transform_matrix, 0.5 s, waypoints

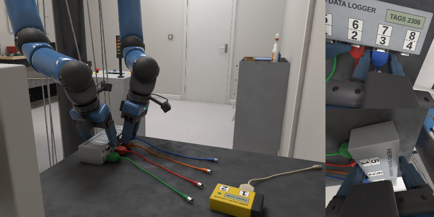R 480 -23 52, -32 29 -90, -70 -72 1, 78. L 471 69 40, -18 -20 -96, -72 69 0, 38. Base. Camera 1221 -190 346, -86 43 -26, 45 89 1
right matrix: 0.645 -0.696 -0.317 0.480 -0.631 -0.718 0.294 -0.023 -0.432 0.010 -0.902 0.052; gripper: 0.078
left matrix: -0.667 -0.723 -0.181 0.471 -0.696 0.691 -0.196 0.069 0.266 -0.004 -0.964 0.040; gripper: 0.038
base: 0.000 0.000 0.000

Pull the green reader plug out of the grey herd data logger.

right matrix: 0.547 -0.781 -0.303 0.493 -0.743 -0.619 0.254 -0.037 -0.386 0.087 -0.919 0.096
left matrix: -0.578 -0.806 -0.129 0.471 -0.777 0.592 -0.214 0.070 0.249 -0.023 -0.968 0.083
